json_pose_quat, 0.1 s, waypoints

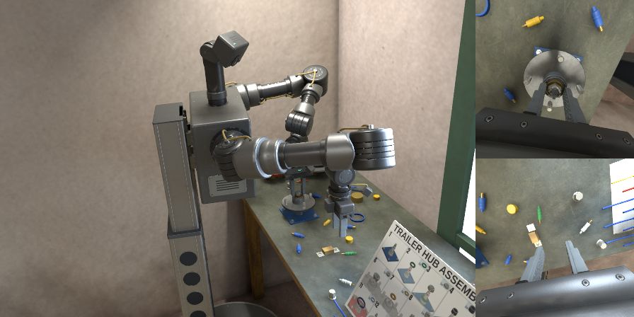R 381 -240 141, 0 0 -100, 10 -99 0, 39. L 325 91 101, 0 0 -100, -99 -15 0, 31. Base. Camera -2 -1384 971, 6 90 -43, 99 -11 -9
{"right": {"position": [0.381, -0.240, 0.141], "rotation": [0.001, -0.999, -0.051, 0.000], "gripper": 0.039}, "left": {"position": [0.325, 0.091, 0.101], "rotation": [0.002, 0.759, -0.651, 0.000], "gripper": 0.031}, "base": [0.000, 0.000, 0.000]}

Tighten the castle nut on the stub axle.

{"right": {"rotation": [-0.003, -0.999, -0.048, 0.000], "gripper": 0.040}, "left": {"position": [0.325, 0.090, 0.101], "rotation": [0.002, 0.904, -0.429, 0.000]}}
